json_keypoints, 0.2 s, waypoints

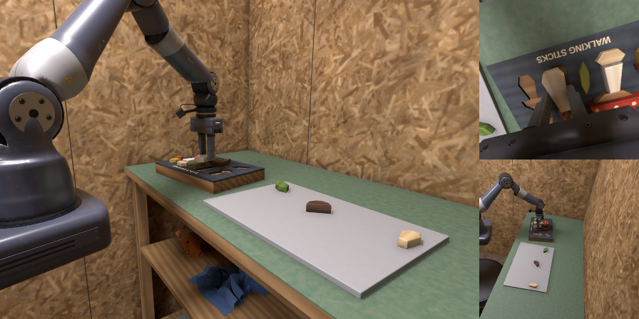R 580 84 91, 0 0 -100, 9 100 0, 29. Camera -89 -609 286, 75 62 -22, 64 -77 0
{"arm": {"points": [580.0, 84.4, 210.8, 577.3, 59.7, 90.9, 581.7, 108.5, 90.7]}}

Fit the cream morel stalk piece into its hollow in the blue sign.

{"arm": {"points": [581.5, 91.4, 207.2, 578.0, 71.0, 87.3, 583.9, 111.0, 87.1]}}
